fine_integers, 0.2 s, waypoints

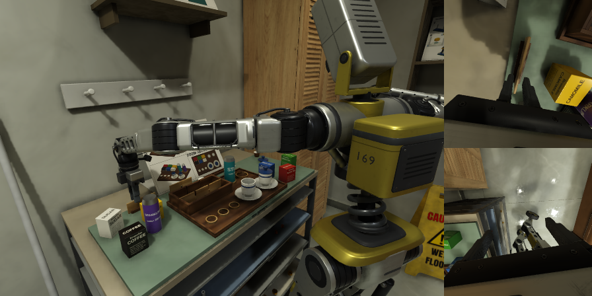R 289 -369 197, 0 0 -100, -81 -58 0, 110. L 405 631 70, -1 0 -100, -90 -44 1, 20. Base. Camera -416 545 501, 90 -30 -31, -32 -95 -4
28876,-36913,19691,27920,-14344,56,10970,40526,63108,6980,26624,-16556,-82,1995,0,0,0

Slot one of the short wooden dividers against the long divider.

28864,-36943,19693,27912,-14329,48,10970,40543,63084,5112,26627,-16603,-88,1995,0,2,6
